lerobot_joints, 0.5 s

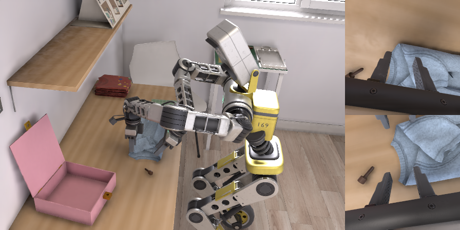R joints 107 -22 -104 90 -107 81 -68, 365 181 57, 56 4 -83, 6 -100 0, 40. L joints 116 33 -124 93 112 -71 53, 479 175 53, 0 1 -100, 6 -100 -1, 40. Torso joints 232. Base. Camera 175 1403 1002, 9 -85 -53, -99 -15 6
{"right_j1.pos": 107.4, "right_j2.pos": -21.9, "right_j3.pos": -104.2, "right_j4.pos": 89.8, "right_j5.pos": -106.6, "right_j6.pos": 80.7, "right_j7.pos": -67.9, "right_grip.pos": 37, "left_j1.pos": 116.1, "left_j2.pos": 33.1, "left_j3.pos": -124.4, "left_j4.pos": 93.2, "left_j5.pos": 111.5, "left_j6.pos": -71.0, "left_j7.pos": 53.3, "left_grip.pos": 37, "t1.pos": 232.3, "forward.pos": 0.0, "left.pos": 0.0, "turn_left.pos": 0.0}

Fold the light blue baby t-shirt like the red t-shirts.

{"right_j1.pos": 106.4, "right_j2.pos": -22.0, "right_j3.pos": -105.7, "right_j4.pos": 90.3, "right_j5.pos": -107.7, "right_j6.pos": 79.8, "right_j7.pos": -66.7, "right_grip.pos": 37, "left_j1.pos": 114.7, "left_j2.pos": 33.0, "left_j3.pos": -124.7, "left_j4.pos": 93.2, "left_j5.pos": 110.5, "left_j6.pos": -69.7, "left_j7.pos": 53.6, "left_grip.pos": 37, "t1.pos": 232.3, "forward.pos": 0.0, "left.pos": 0.1, "turn_left.pos": 0.0}
